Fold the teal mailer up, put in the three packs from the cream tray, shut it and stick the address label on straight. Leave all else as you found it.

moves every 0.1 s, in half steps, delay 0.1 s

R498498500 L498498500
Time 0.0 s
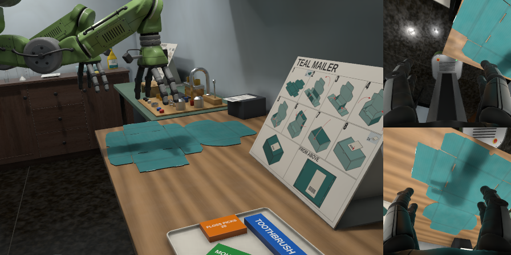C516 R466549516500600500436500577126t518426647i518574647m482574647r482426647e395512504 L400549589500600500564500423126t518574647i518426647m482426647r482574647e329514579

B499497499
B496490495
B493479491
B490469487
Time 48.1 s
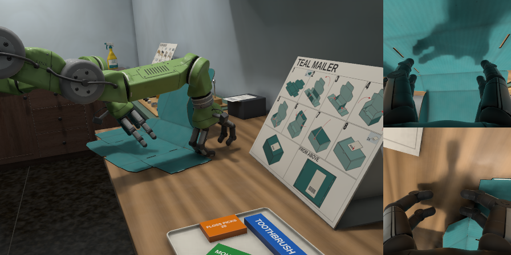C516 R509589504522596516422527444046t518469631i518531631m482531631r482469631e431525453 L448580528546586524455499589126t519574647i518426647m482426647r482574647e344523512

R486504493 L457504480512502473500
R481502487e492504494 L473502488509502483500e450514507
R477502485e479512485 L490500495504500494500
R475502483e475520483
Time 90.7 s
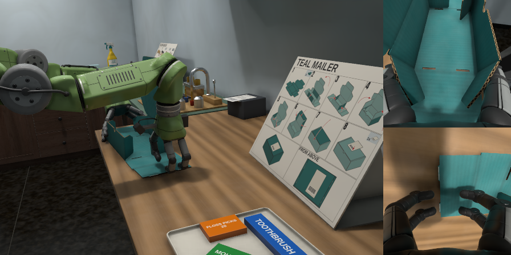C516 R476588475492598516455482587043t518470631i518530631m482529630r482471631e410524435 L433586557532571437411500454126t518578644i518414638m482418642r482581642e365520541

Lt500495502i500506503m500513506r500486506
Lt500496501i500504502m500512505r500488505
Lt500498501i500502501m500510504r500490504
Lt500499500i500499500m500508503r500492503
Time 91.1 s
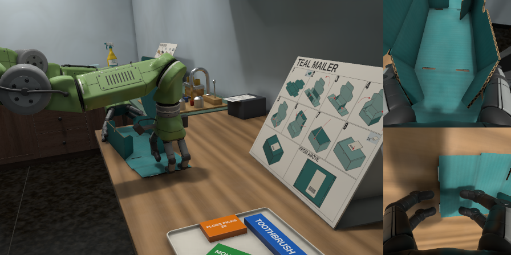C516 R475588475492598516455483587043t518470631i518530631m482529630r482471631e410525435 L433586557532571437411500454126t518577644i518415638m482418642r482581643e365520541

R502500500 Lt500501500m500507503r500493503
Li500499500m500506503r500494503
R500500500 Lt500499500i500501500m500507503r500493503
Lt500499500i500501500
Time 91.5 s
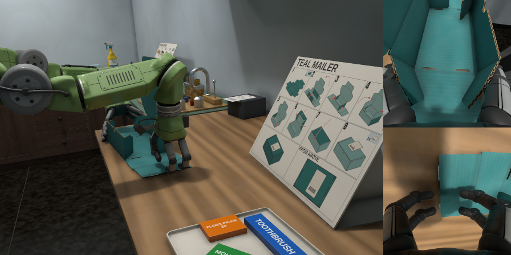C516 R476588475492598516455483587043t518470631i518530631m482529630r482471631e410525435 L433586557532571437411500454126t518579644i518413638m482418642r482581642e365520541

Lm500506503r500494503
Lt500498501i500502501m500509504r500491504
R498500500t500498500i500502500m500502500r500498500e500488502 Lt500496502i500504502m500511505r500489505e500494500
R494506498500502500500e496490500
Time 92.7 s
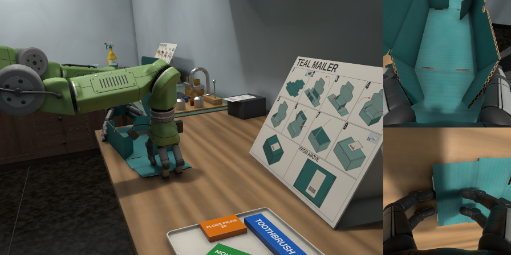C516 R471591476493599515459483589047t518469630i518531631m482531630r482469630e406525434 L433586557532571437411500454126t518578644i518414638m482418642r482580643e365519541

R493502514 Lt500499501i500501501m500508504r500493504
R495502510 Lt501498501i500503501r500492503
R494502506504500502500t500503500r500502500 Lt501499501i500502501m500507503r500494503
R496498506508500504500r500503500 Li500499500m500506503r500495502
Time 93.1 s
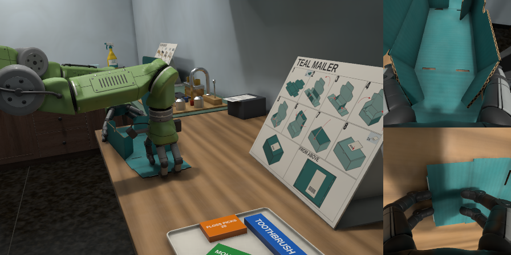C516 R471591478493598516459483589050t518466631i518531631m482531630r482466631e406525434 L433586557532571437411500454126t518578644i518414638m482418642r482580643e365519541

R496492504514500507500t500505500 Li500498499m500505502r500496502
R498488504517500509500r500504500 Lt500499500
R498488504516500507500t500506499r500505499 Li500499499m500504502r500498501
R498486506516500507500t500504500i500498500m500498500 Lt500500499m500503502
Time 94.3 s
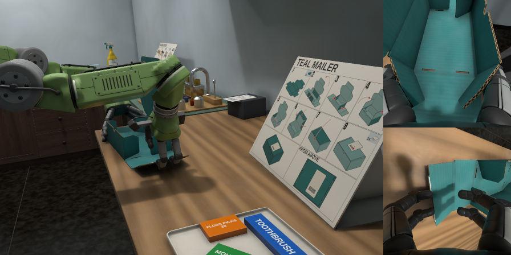C516 R470580480480587545463451579044t518467631i518527629m482527629r482467630e408521431 L433586558533571437412500453126t518578644i518414638m482417642r482580643e365519541

R489482521512500505500
R487482525510498505500i500502501m500502501
R486484529508498506500
R484488531508500506500i500499500r500503501 Li500505503
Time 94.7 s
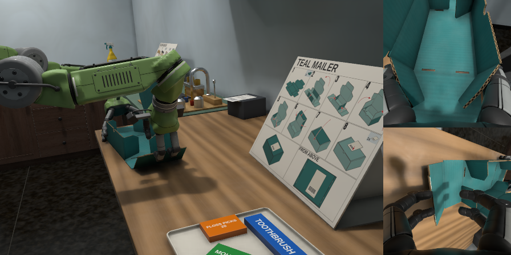C516 R468575483478584550465445576046t518467631i518529630m482529630r482468629e408520431 L433586558533571437412500453126t518578644i518414638m482417641r482580643e365519541

R487490523i500499500m500499500
R500496494494498498500t500501499r500501502
R512504467484498495500t500501499 Li500504502
R520514457481500491500
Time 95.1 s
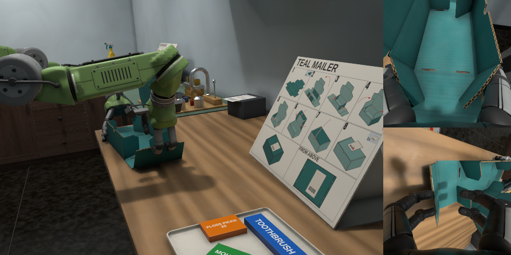C516 R468573483478586547464449578044t518469631i518529630m482529630r482471629e408519431 L433586558533571437412500453126t518579643i518414638m482418642r482580643e365519541

R518520461483500491500
R509512479t500500501i500502500m500502500r500498501 Lt500495502i500504502m500512505r500490504
Rt500499500 Lt500494503i500505503m500514506r500488505
R500500498498500500500 Lt500493503i500507504m500515506r500487505
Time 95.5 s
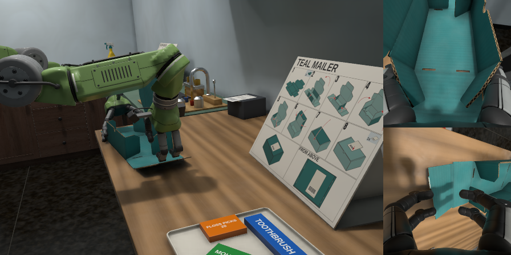C516 R471576477482590540462456581045t518469631i518530630m482530630r482470630e408520431 L433586558533571437411500454126t518578644i518415638m482419642r482580643e365519541

hold
Rm500501500 Lt500495502i500505503m500513506r500489505
Lt500496502i500503502m500511505r500491504
L500500500500500500500t500497501i500503501r500492503
hold
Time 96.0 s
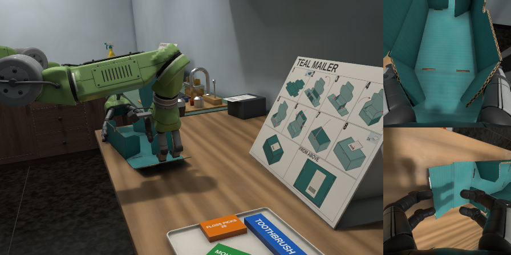C516 R471576477482590540462456582046t518468630i518531630m482531630r482469631e408519431 L433586558533571438411500454126t519578644i518414639m482419642r482580643e365519541

Lm500510504r500495502
hold
hold
L498498498500500500500
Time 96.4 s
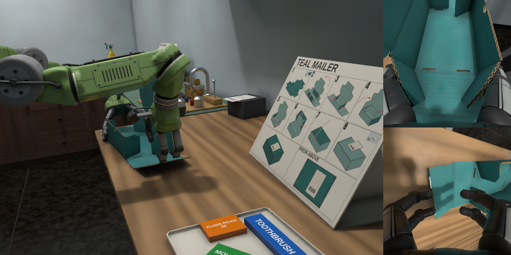C516 R471576477482590540462456582046t518468630i518531630m482531630r482469631e408519431 L433586558533571438412500453126t519578644i518415638m482420643r482579643e365519541

hold
Li500503502m500507503
hold
R500506498498500498500 Lt500498501i500502501m500504501r500497501
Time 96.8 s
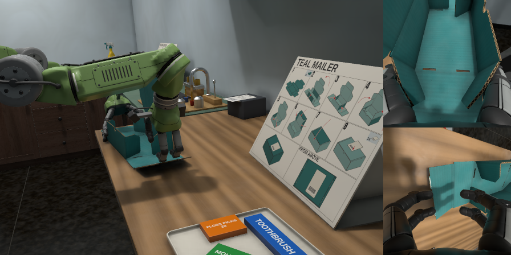C516 R471576477482590540462456582046t518468630i518531630m482531630r482469631e408519431 L433586558533571438412501453126t519578644i518414638m482421644r482578644e364519541

R508528494492498496500 Lt500499500i500501500m500501500r500499500
R512540491488496495500 Lt500501499i500500499m500499499r500501499
R508526494 L500500500t500502499i500499499m500498499r500502499
Lt500503499i500498499m500498499r500503499
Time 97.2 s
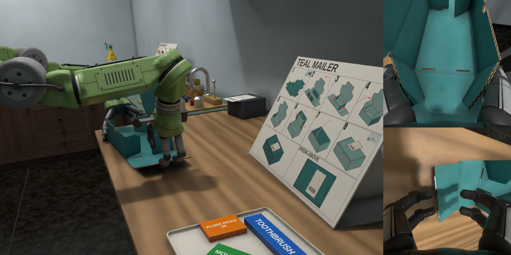C516 R473582476483593534460462583046t518468630i518531630m482531630r482469631e410521432 L433586558533571438412501453126t519579643i518414637m482421643r482579643e364519541

Lt500502499i500498499m500498499r500502499
Li500498499m500498499
Lm500498499
Li500499500m500498499
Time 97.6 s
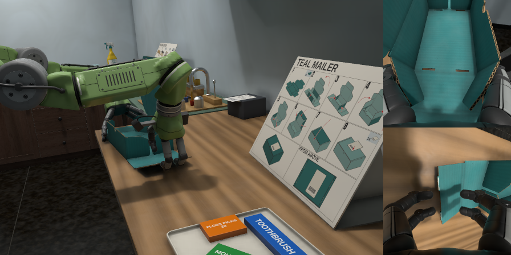C516 R473582476484593534460463584046t518468630i518531630m482531630r482469631e410522432 L433586558533571438411501454126t519581642i518412636m482419642r482581642e364519541

Lm500498499
hold
L500500498
Li500501501
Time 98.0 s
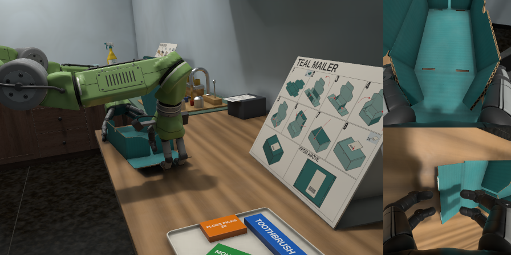C516 R473583476484593534460463584046t518468630i518531630m482531630r482469631e410522432 L433586558533571438412501453126t519581642i518410636m482418641r482581642e364519541

hold
Li500502501
hold
Re500490500 Lt500500499r500501499e504488508
R500510502 L498508496t500502498i500498499m500498498r500503498
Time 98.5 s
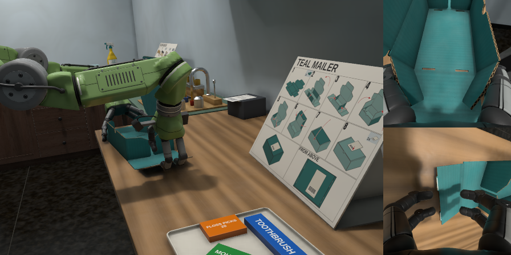C516 R473582476484593534460462584046t518468630i518531630m482531630r482469631e410521432 L433586558533571438412500453126t519581641i518411636m482417641r482581642e365518541

R502524506 L497518490m500498499
R502524506 L497522488t500502499i500497499
R500510502 L495524488t500501500
L493524488
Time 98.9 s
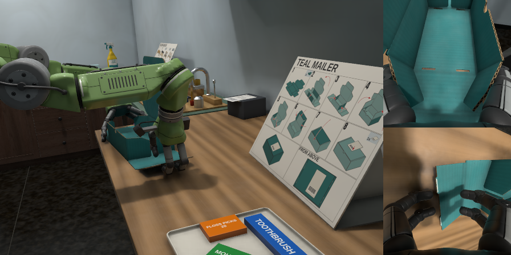C516 R474586477483593534460462583046t518468630i518531630m482531630r482469631e411522432 L434587558533571438412500453126t519585639i518407634m482414639r482586639e366517542

Lm500502501r500498502
L493524490498502498500t500499501i500502501r500497502
Lt500498501m500503501
Lm500504502r500496502
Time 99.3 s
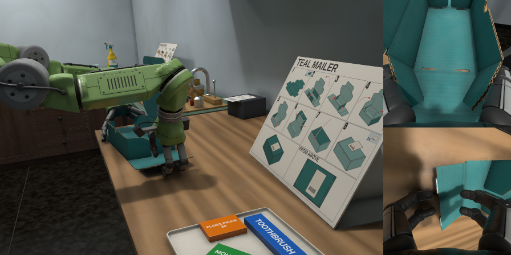C516 R473586477484593534460462583046t518468630i518531630m482531630r482469631e411522432 L434587558533571438412500453126t519585640i518408635m482414639r482586639e366517542

Lt500498501
Lt500503499i500499500m500501501r500498502
Re500498500 L496510492498504500500t500498501i500508504m500507503r500492504e498512496
L500494496498506500500t500497502m500507504e504510502
Re500498500 L506488496498506498500t500495502m500509505r500493503e506506502
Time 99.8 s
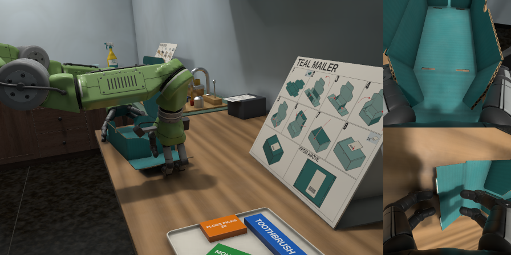C516 R473587477484593534460462584046t518468630i518531630m482531630r482469631e411522432 L434587557531572438411499455126t519585640i518410636m482413638r482584640e366518542

L510490491t500497502i500502501m500508504r500495503
L505498490t500497502i500501501r500496502
L500506492i500501501m500503501
L498512496t500497502i500503502r500496502
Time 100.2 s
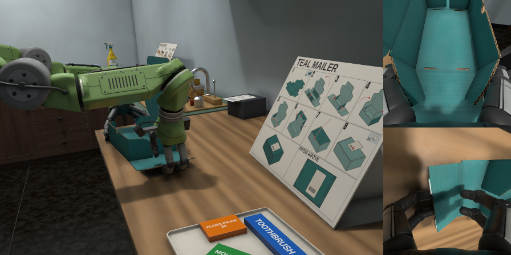C516 R474586477484593534460463584046t518468630i518531630m482531630r482469631e410521432 L436586556530571436410499456126t519581642i518414638m482420642r482578643e367519542

L498516496m500503502
L498518496i500502501r500495502
Li500504502m500504502r500496502
Lt500499500i500501501m500502501r500498501
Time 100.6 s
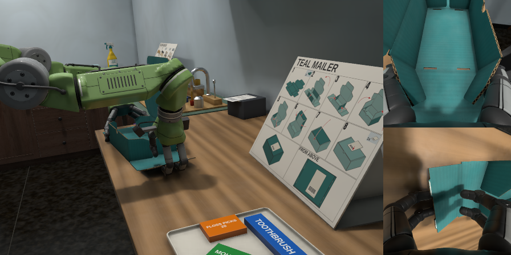C516 R473586477484593534460462583046t518468630i518531630m482531630r482469631e411521432 L436586556531571436410500456126t519581642i518415639m482420642r482579643e367519542

Li500499500m500500501r500500501
Lt500501499i500498499m500498499r500501499
R502502502 Li500498499r500501500
R504508502 Li500498499m500498499r500501500
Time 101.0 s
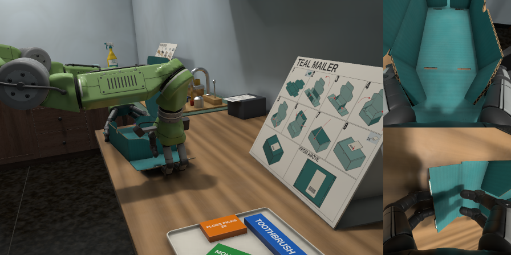C516 R474587477484593534460462583046t518468630i518531630m482531630r482469631e411521432 L436587556531571437410500456126t519583641i518414638m482419642r482581642e367519542

R497504516 Lr500501500
R486496535 Lm500498499
R480480541
R480460537 Lt500500501i500499500
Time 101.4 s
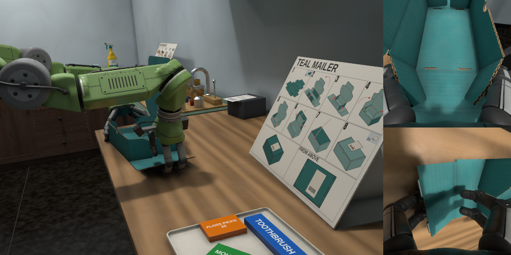C516 R472586483484593534460463584046t518468630i518531630m482531630r482469631e410521434 L436587557531571437410500456126t519584640i518412637m482418641r482583641e367519542

R482450533500498498500 Lm500498500
R484450533498498498500
R484452535496500498500t500501500 Lt500499500
R480454539494500498500 Li500501500r500501500
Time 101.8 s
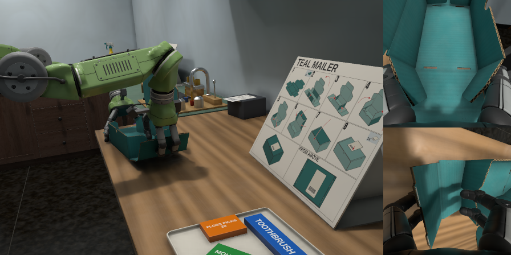C516 R468575490485594532459465584047t518468630i518531630m482531630r482468631e408517435 L436587556531571437410500456126t519584641i518410637m482416641r482582642e368519542

R478458543494500498500
R479464545494500498500
R477472547t500502500r500502499
R475478552
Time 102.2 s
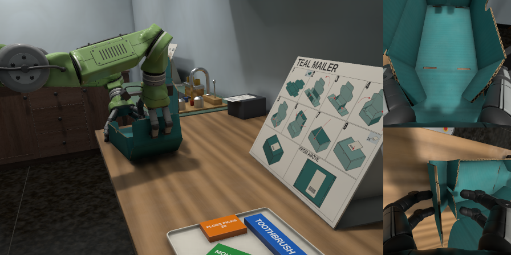C516 R463567499487595528459469586047t518468630i518531630m482531630r482468631e408513439 L436587557531571437410500456126t519584640i518411637m482416641r482583642e367519542

R473486554
R473490554r500500501
R473496554504500502500
R473502554508500504500t500501500r500499500
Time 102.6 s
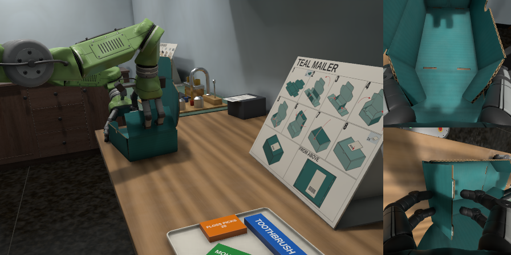C516 R458565511486595529459468585046t518469631i518531630m482531630r482469631e408512443 L436587557531571437410500456126t519584640i518411637m482416641r482583641e367519542

R477516547512500507500
R480532537519500509500
R493516512527500510500r500502500
R509482479531500514500t500499500
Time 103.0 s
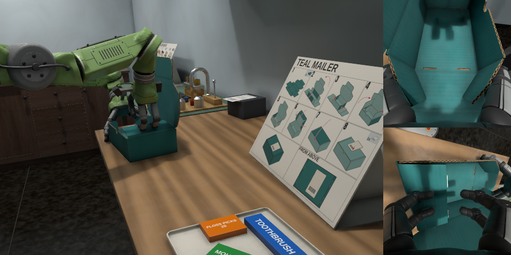C516 R454567519481589540461455580045t518470630i518531630m482531630r482468630e408515443 L436587557531571437410500456126t519584640i518411637m482416641r482583642e368519542

R523472449531500514500
R534478428529500514500
R540486422525500513500t500499501r500499501
R539492420521498511500
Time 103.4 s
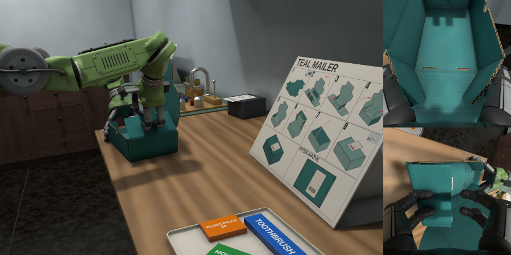C516 R460562506472577558467436569046t518469630i518531630m482531630r482470630e409515435 L436587557531571437410500456126t519584640i518411637m482415641r482583642e368519542

R537498420514498507500
R537504420508500504500
R538514422
R536522426
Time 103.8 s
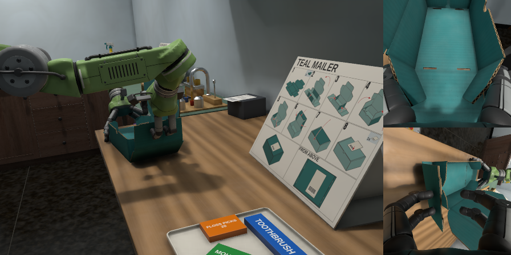C516 R468562490470571564469429564046t518469631i518531630m482531630r482469631e412515432 L436587557531571437410500456126t519584640i518411637m482415641r482583642e367519542

R525516448
R509506479
hold
R498500502500500500500
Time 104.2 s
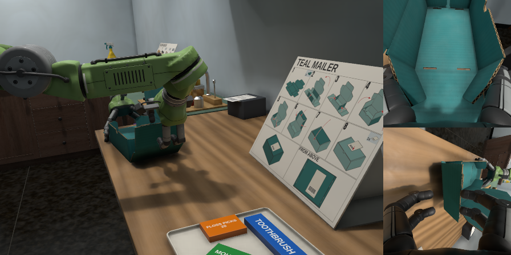C516 R472565481469571564469429564046t518469631i518531630m482531630r482469631e415515429 L436587557531571437410500456126t519584640i518411637m482415641r482583641e367519542

hold
R500500500i500499501m500499501r500501500
R498518502t500505500i500494501m500494501r500507500
R496540508t500511500i500488500m500488500r500512500
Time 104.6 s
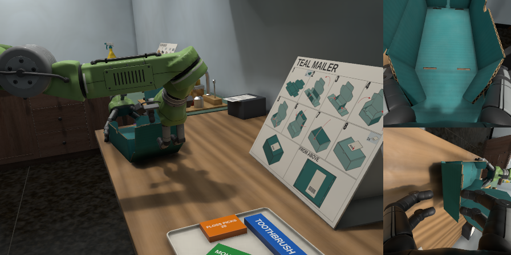C516 R472567482469571564469429563044t518470631i518530631m482530631r482470631e416516429 L436587557531571437410500456126t519584640i518411637m482415641r482583641e367519542

R491546521t500512500m500488500r500512500
R484542531t500502498i500496498m500496498r500503498
R478522543t500505497i500490495m500490495r500510495
R475500550t500511494i500482490m500483490r500517490
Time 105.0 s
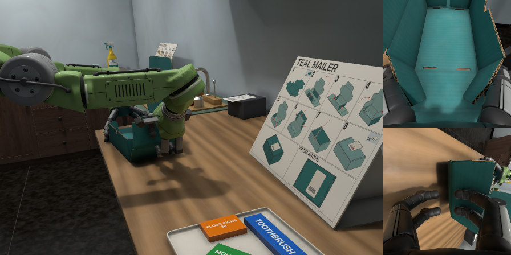C516 R469575488469570564469429563025t518478629i518519629m482519629r482480629e414520431 L436587557531571437410500456126t519584640i518411637m482415641r482583641e367519542

R475490550t500515493i500479488m500479488r500521488
R475490548t500513495i500484492m500484492r500517492
R479492545t500493505i500512508m500513509r500489508
R480496541498500500500m500516511
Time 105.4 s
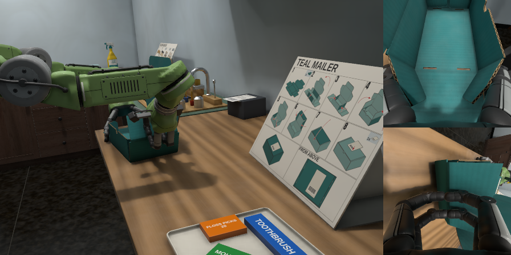C516 R464573497469571564469429564000t518491625i518504622m482506623r482494623e412520433 L436587557531571437410500456126t519584640i518411637m482415641r482583641e368519542

R482500535494500496500m500519510
R484506531488500493500m500514506
R487514521477500489500
R491520513467500484500
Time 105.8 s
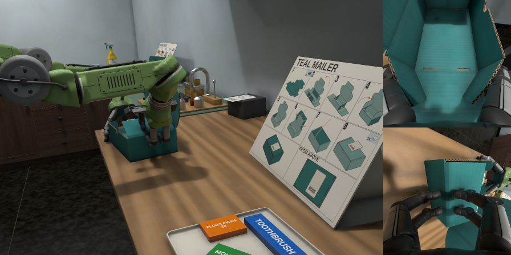C516 R461574505473578556465438570019t518482630i518517629m482523633r482483630e409520436 L436587556531571437410500456126t519584640i518411636m482415641r482583641e368519542

R492524508461502478500i500502502m500503501
R494528504462502472500i500502504m500495498
R496526500466502468500i500502504m500492496
R498522500472504464500i500499503
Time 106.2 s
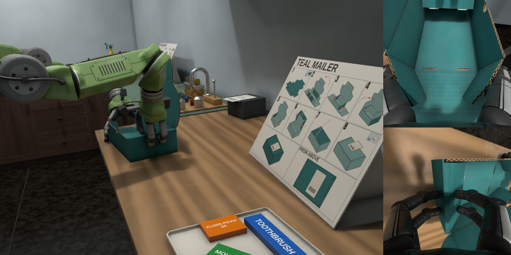C516 R461578505488593536458462583023t518482630i518520630m482524633r482482631e407519438 L436587557531571436410500456126t519584640i518411636m482415641r482583641e368519542

R500520500480506459500t500501500i500498500r500502499
R502520500485508457500t500503499i500494497m500495497r500505498
R504518500495508456500t500505497i500490494m500493496r500509496
R508514502505508456500t500505498
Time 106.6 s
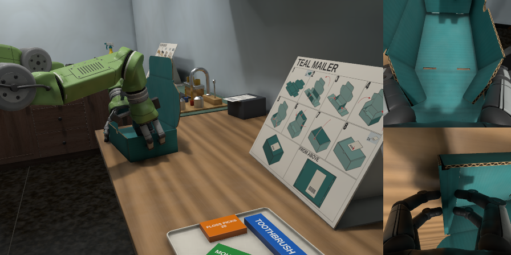C516 R462582506518596523455487589021t518483630i518520630m482517629r482484630e399523437 L436587556531571437410500456126t519584640i518411636m482415641r482584641e368519542

R508510504511508455500i500494498m500496499r500505498
R508510504513506455500t500502500i500497500m500499500r500503499
R510510503513502455500t500501500i500498501m500500501r500502499
R510510501513502455500t500500501i500498502m500502501r500501500
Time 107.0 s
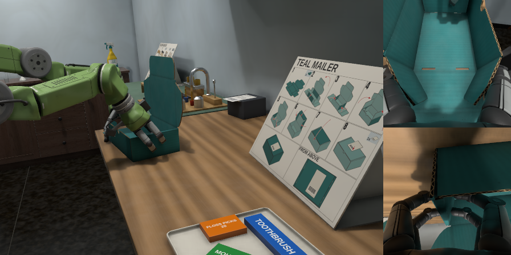C516 R465583507551581530457495590019t518484629i518519629m482514628r482485630e387530426 L436587556531571436410500456126t519584640i518410636m482415640r482584641e368519542

R508508502510502467500i500498501r500500499 Lm500501500
R502506500505500484500t500500501i500498500m500503501
R502504500r500499500
hold
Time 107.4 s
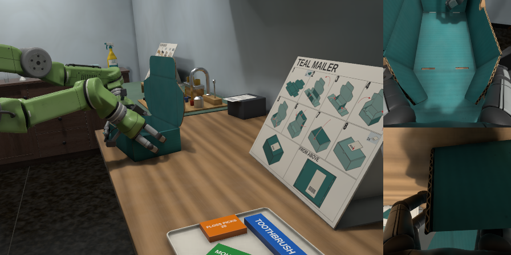C516 R466583507563570533456496590021t518483630i518520631m482517630r482484630e385532422 L436587556531571437410500456126t519584640i518410636m482415640r482584641e368519542

Rm500502500 Li500502501m500502501r500499500
R506504500498498500500t500502499i500495499m500498499r500504499 Li500501500m500501500
R512506499496496498500t500504498i500492497m500494498r500507497 Li500499500m500499500r500501500
R518508499496496498500t500505497i500491496m500493497r500508496 L496500498498498500500t500501499i500499499m500499499r500501499
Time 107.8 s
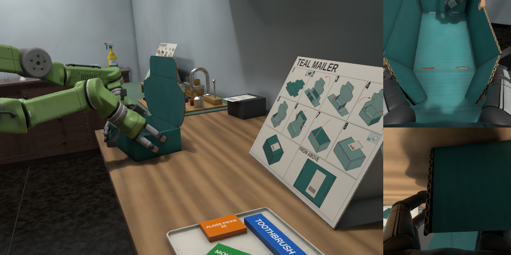C516 R467583507562571534455497589021t518483630i518520631m482517629r482484630e385532423 L436587556531571436410500456126t519584640i518410636m482415640r482584641e368519542

R518510499494494498500t500505498 L500482502498494500500r500501500
R512510499i500491497r500506497 L497474516500494498500
R506512496i500491498m500498499 L488480531502496498500
R502514494498500498500 L480490537500498500500
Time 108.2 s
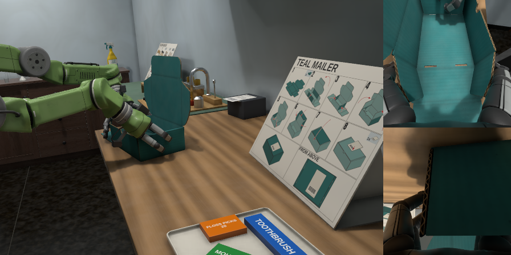C516 R470583508562571534452499588021t518483630i518520630m482514628r482485629e386532424 L435584559533571437412500453126t519585639i518409635m482414639r482585641e366518542

L478494541t500501500i500501502m500499500r500503498
L486498529i500502503
L495498510i500504503r500502498
R502516494 Lr500500499
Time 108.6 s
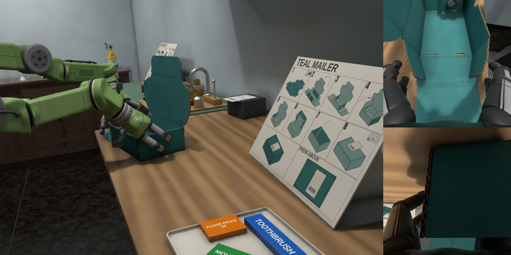C516 R470583508562570535452499588021t518484630i518521630m482514628r482485629e386532424 L432583566533570437412499453126t519586639i518410637m482413639r482587639e366516547

L500500498t500501500
L500500500i500501501
Lt500499500i500501501m500502500r500499500
Lt500495503i500505504m500505503r500496503
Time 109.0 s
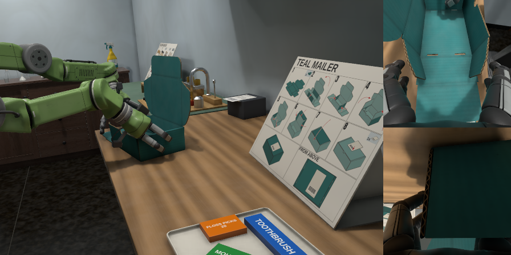C516 R470583508562570535452499588021t518484629i518521630m482514628r482485629e386532424 L432582566533571437412499453126t519587639i518413639m482413639r482586639e366516547

Lt500491505i500509506m500509505r500491506
Lt500490506i500511507m500511507r500489507
Lt500492505i500509506r500490506
Li500506503r500494503
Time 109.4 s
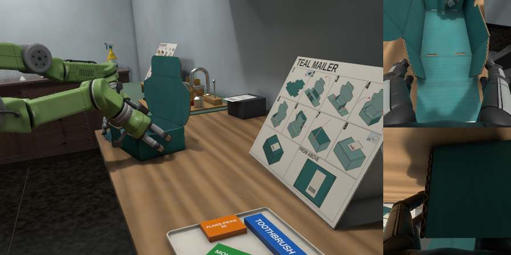C516 R470583508562570535452499588021t518484629i518521630m482514628r482485629e386532424 L432582566533571437412499453126t519576645i518423645m482423645r482577645e366516547

Ri500492499m500497499
hold
hold
L500508498
L500518498
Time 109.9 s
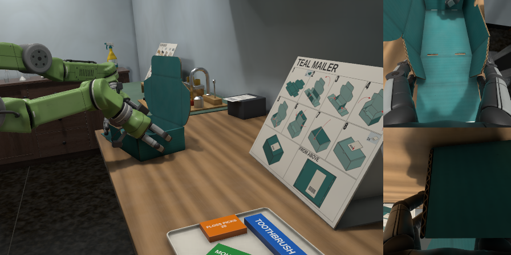C516 R470583508562570535452499588021t518484629i518521630m482514628r482485629e386532424 L432583566533571437412499453126t519574647i518426647m482426646r482574646e366516547

R502522494 L500524500
R502532494 L502524500
R502538494 L500520498
R502542494i500489496 Lm500502501
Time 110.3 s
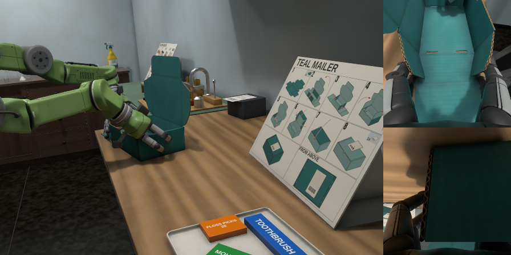C516 R470584508563570535452499588022t518484629i518521631m482514628r482485629e386533425 L432586566533571438412500453126t519574647i518426647m482424646r482576645e367517548

R502542494 Lr500497502
R502540492 Lm500504501
R502542492 Lm500504502r500497502
R502546492 Lr500496502
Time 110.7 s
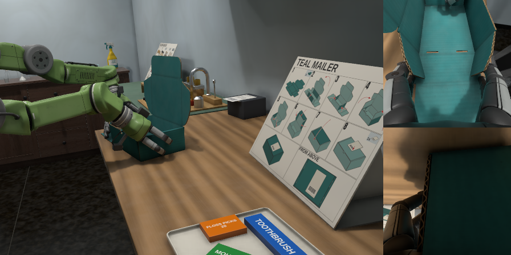C516 R470585508563569535452498588023t518483629i518522630m482516628r482485629e386533425 L432586566533571438412499453126t519574647i518426647m482424646r482576646e368517548

Lm500505502
Lr500496502
R501540490 Lm500506502r500496502
R501532490 Lm500507503
